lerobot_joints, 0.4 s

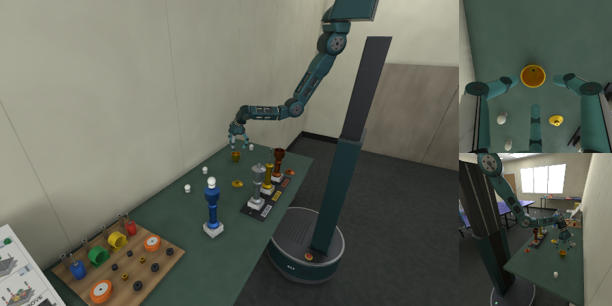R joints -40 18 75 -35 -73 -118, 458 236 109, 0 0 -100, -95 31 0, 68, tips 0 -42 152, 37 21 152, -36 21 152. Torso joints 839. Base. Camera -158 1252 697, 48 -74 -47, -83 -55 1
{"j1.pos": -39.7, "j2.pos": 18.5, "j3.pos": 74.7, "j4.pos": -34.7, "j5.pos": -72.8, "j6.pos": -117.8, "grip.pos": 46, "thumb_x.pos": 0.0, "thumb_y.pos": -42.5, "thumb_z.pos": 152.1, "index_x.pos": 37.0, "index_y.pos": 21.4, "index_z.pos": 152.2, "middle_x.pos": -36.3, "middle_y.pos": 21.0, "middle_z.pos": 152.1, "t1.pos": 838.7, "forward.pos": 0.0, "left.pos": 0.0, "turn_left.pos": 0.0}

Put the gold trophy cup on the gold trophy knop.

{"j1.pos": -38.8, "j2.pos": 19.5, "j3.pos": 68.4, "j4.pos": -36.1, "j5.pos": -68.6, "j6.pos": -113.8, "grip.pos": 46, "thumb_x.pos": 0.0, "thumb_y.pos": -42.2, "thumb_z.pos": 152.1, "index_x.pos": 37.0, "index_y.pos": 21.6, "index_z.pos": 152.2, "middle_x.pos": -36.1, "middle_y.pos": 21.5, "middle_z.pos": 152.0, "t1.pos": 838.7, "forward.pos": -0.2, "left.pos": 0.0, "turn_left.pos": 0.0}
